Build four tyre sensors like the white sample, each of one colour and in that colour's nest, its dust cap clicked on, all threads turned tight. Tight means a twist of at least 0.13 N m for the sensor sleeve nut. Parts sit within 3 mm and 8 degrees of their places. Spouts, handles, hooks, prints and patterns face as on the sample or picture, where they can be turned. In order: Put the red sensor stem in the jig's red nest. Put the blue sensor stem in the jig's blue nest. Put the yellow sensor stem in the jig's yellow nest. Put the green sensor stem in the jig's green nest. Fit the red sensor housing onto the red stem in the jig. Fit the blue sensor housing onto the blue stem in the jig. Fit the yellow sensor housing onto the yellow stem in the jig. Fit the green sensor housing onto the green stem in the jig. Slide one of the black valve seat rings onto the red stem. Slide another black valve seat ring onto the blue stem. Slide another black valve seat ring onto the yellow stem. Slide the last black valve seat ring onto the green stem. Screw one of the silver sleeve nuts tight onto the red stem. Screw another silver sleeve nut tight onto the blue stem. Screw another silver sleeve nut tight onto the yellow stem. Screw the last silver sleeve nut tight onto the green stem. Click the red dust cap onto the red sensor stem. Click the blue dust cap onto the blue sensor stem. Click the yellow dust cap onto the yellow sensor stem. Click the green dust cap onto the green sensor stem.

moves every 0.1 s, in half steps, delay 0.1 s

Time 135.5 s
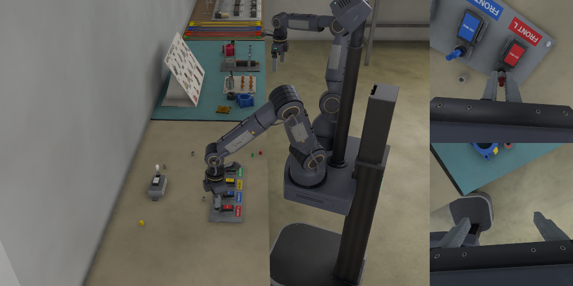C534 R572734761500600500542500591110e632666712 L494783562500600500536500407015e552673561

hold
L504498498500482502500e504500494
L504498498500448502500
L502498498500416500500
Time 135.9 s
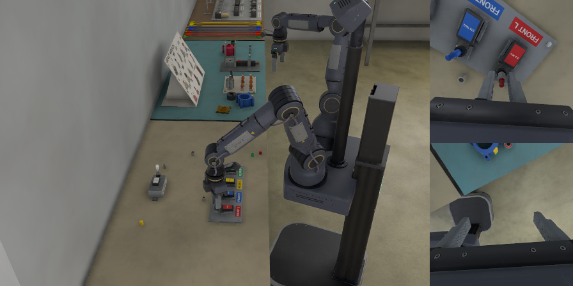C534 R572734761500600500542500591110e632666712 L494784562500600500540500408022e552673560

L500498502500396500500
L502498502500386500500
L504498500500382500500
L502498498500382500500
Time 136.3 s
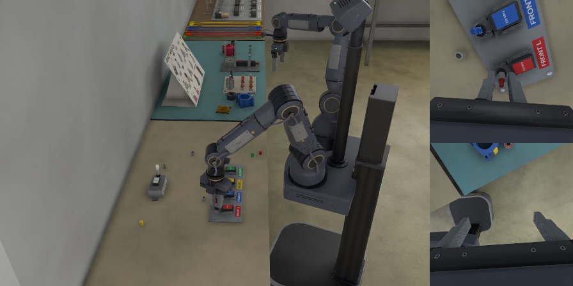C534 R572734761500600500542500591110e632666712 L494784562500600500589500455022e552673562

L500498498500382500500
L502498500500384500500
L502498500500384500500
L502498500500384500500
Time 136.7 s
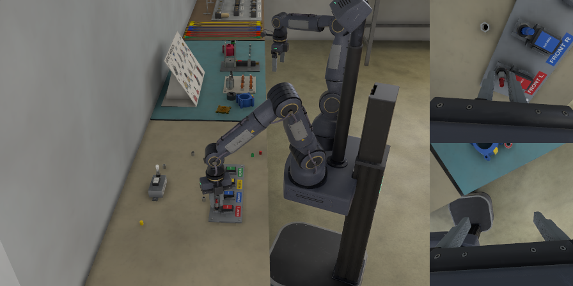C534 R572734761500600500542500591110e632666712 L494784562501600500589500546022e551672564

L502498500500382500500
L502498500500382500500
L502498500500382500500
L502498500500382502500
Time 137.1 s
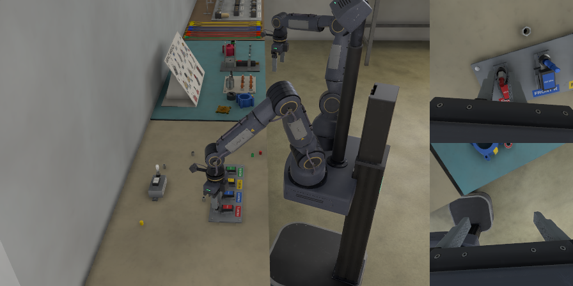C534 R572734761500600500542500591110e632666712 L494783562501600500526500597022e551672566

L502498500500382500500
L502498500500382500500
L502498500500382500500
L502498500500382500500
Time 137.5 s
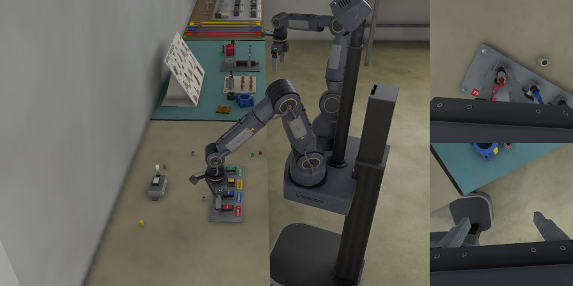C534 R572734761500600500542500591110e632666712 L494783562500600500455500589022e550671567

L502498500500384500500
L502498500500382500500
L502500500500380502500e502500504
L502500500500382502500
